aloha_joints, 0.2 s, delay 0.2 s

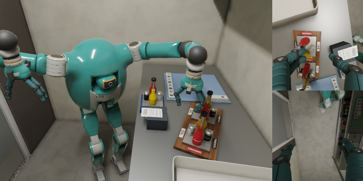R joints 116 126 -59 130 127 -107 -22, 270 -387 285, 0 0 -100, 50 87 0, 126, tips 0 -75 146, 12 74 147, -12 74 147. L joints 114 62 -67 77 -82 104 -103, 579 226 225, 0 0 -100, -83 -56 0, 60, tips 0 39 145, 12 -38 146, -12 -38 146. Torso joints 409. Base. Camera 1045 -288 707, -75 41 -53, 48 88 0
[1.994, 1.081, -1.163, 1.348, -1.424, 1.817, -1.798, 0.47, 0.000, 0.039, 0.145, 0.012, -0.038, 0.146, -0.012, -0.038, 0.146, 2.026, 2.194, -1.030, 2.263, 2.208, -1.874, -0.380, 1.00, 0.000, -0.075, 0.146, 0.012, 0.074, 0.147, -0.012, 0.074, 0.147, 0.409, 0.000, 0.000, 0.000]

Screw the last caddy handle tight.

[2.088, 0.986, -1.209, 1.536, -1.335, 1.771, -1.612, 0.48, 0.000, 0.039, 0.145, 0.012, -0.038, 0.146, -0.012, -0.038, 0.146, 2.026, 2.194, -1.030, 2.263, 2.207, -1.873, -0.380, 1.00, 0.000, -0.075, 0.146, 0.012, 0.074, 0.147, -0.012, 0.074, 0.147, 0.409, 0.000, 0.000, 0.000]
